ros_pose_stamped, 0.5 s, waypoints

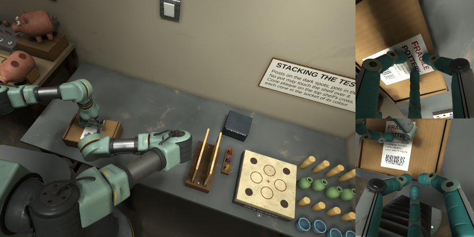R 379 -91 129, 47 29 -83, -28 -85 -45, 13, tips 0 -14 146, 13 7 146, -12 7 146. L 485 -21 90, 1 0 -100, 100 10 1, 31, tips 0 23 147, 21 -12 147, -20 -12 147. Base. Camera -21 -453 1034, 54 5 -84, 18 -98 6
right_pose: {position: {x: 0.3786, y: -0.0913, z: 0.1293}, orientation: {x: -0.938, y: 0.193, z: -0.212, w: 0.196}}
right_gripper: {position: 0.0127}
right_thumb: {thumb_x: 0.0000, thumb_y: -0.0143, thumb_z: 0.1464}
right_index: {index_x: 0.0125, index_y: 0.0070, index_z: 0.1464}
right_middle: {middle_x: -0.0125, middle_y: 0.0072, middle_z: 0.1464}
left_pose: {position: {x: 0.4854, y: -0.0212, z: 0.0905}, orientation: {x: 0.671, y: 0.741, z: 0.002, w: 0.002}}
left_gripper: {position: 0.0305}
left_thumb: {thumb_x: 0.0000, thumb_y: 0.0227, thumb_z: 0.1466}
left_index: {index_x: 0.0205, index_y: -0.0115, index_z: 0.1469}
left_middle: {middle_x: -0.0205, middle_y: -0.0117, middle_z: 0.1470}
base: {forward: 0.0000, left: 0.0000, turn_left: 0.000}

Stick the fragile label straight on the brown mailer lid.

right_pose: {position: {x: 0.4117, y: -0.1852, z: 0.1387}, orientation: {x: -0.970, y: 0.200, z: -0.100, w: 0.095}}
right_gripper: {position: 0.0124}
right_index: {index_x: 0.0121, index_y: 0.0068, index_z: 0.1465}
right_middle: {middle_x: -0.0126, middle_y: 0.0074, middle_z: 0.1465}
left_pose: {position: {x: 0.4858, y: -0.0320, z: 0.0861}, orientation: {x: 0.671, y: 0.741, z: 0.001, w: 0.000}}
left_gripper: {position: 0.0307}
left_thumb: {thumb_x: 0.0000, thumb_y: 0.0233, thumb_z: 0.1466}
left_index: {index_x: 0.0199, index_y: -0.0111, index_z: 0.1469}
left_middle: {middle_x: -0.0210, middle_y: -0.0121, middle_z: 0.1467}
base: {forward: 0.0000, left: -0.0001, turn_left: 0.000}
